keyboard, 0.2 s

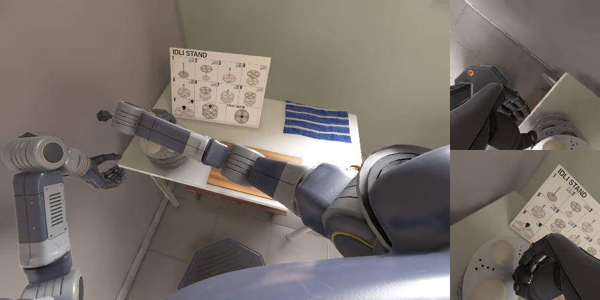R -231 557 425, 0 100 0, 15 0 99, 24, tips 14 27 124, 21 66 126, 4 66 126, -12 59 121, -28 61 110. L -338 530 283, 35 61 71, 33 -79 52, 27, tips 15 -26 125, 21 -68 125, 4 -67 125, -12 -68 122, -28 -70 109. Base. Camera 711, 0 85 53, 100 0 0

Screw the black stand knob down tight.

R> a1 w1 e17 x14 thumb -1 -10 3 index 0 8 2 middle 0 5 1 L> x1
